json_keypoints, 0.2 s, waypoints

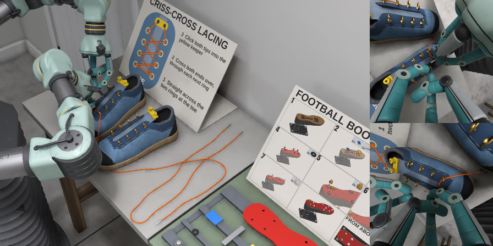R 449 93 115, 32 39 -86, -81 -37 -46, 7, tips 0 24 114, 6 1 145, -5 1 145. L 472 129 142, -17 -45 -88, -78 -48 39, 20, tips 0 -28 100, 11 -7 146, -11 -7 147. Base. Camera 460 -954 1000, 18 69 -70, 97 -26 0
{"right": {"points": [411.1, 45.5, 218.4, 460.0, 97.7, 121.0, 438.1, 87.7, 108.5], "thumb": [0.0, 24.0, 114.4], "index": [5.5, 1.0, 144.9], "middle": [-5.1, 1.2, 144.9]}, "left": {"points": [491.5, 182.5, 247.9, 455.8, 119.1, 150.4, 487.4, 138.6, 134.5], "thumb": [0.0, -27.8, 100.0], "index": [11.5, -7.2, 146.3], "middle": [-11.5, -6.6, 146.9]}, "base": [0.0, 0.0, 0.000]}

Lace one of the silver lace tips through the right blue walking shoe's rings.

{"right": {"points": [407.0, 42.4, 217.1, 460.8, 101.3, 125.6, 434.1, 85.2, 106.8], "thumb": [0.0, 24.2, 113.9], "index": [-12.4, -0.9, 133.9], "middle": [11.8, -2.6, 133.9]}, "left": {"points": [491.5, 182.5, 247.9, 455.8, 119.1, 150.4, 487.4, 138.5, 134.5], "thumb": [0.0, -27.8, 101.5], "index": [11.6, -7.1, 146.2], "middle": [-11.2, -6.7, 146.6]}, "base": [0.0, -0.2, 0.000]}
